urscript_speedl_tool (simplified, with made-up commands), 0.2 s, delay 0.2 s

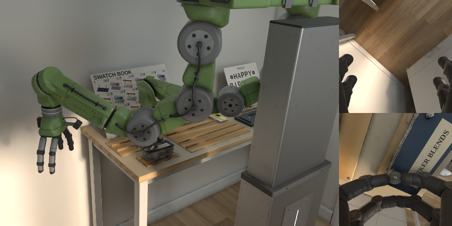R -68 661 1192, -3 100 -7, 91 0 -42, 13, tips 17 -15 130, 18 14 130, -18 6 129, -18 -4 129. L -338 567 946, 0 100 0, -13 0 -99, 126, tips 18 72 147, 18 -72 147, -18 -71 147, -18 71 147. Base. Camera 711, 2 39 92, 100 -4 0

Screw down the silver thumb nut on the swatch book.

right: speedl(in_tool([0.000, 0.000, 0.000, 0.00, 0.00, 0.00]), a=5)
right: rq_move(216)
right: set_thumb([-0.001, -0.012, -0.002])
right: set_index([0.000, 0.011, 0.001])
right: set_middle([0.000, 0.012, -0.002])
right: set_ring([0.000, -0.009, -0.001])
left: speedl(in_tool([0.000, 0.000, 0.000, 0.00, 0.00, 0.00]), a=5)
left: rq_move(0)
left: set_thumb([0.000, 0.000, 0.000])
left: set_index([0.000, 0.000, 0.000])
left: set_middle([0.000, 0.000, 0.000])
left: set_ring([0.000, 0.000, 0.000])
set_base([0.000, 0.000, 0.00])
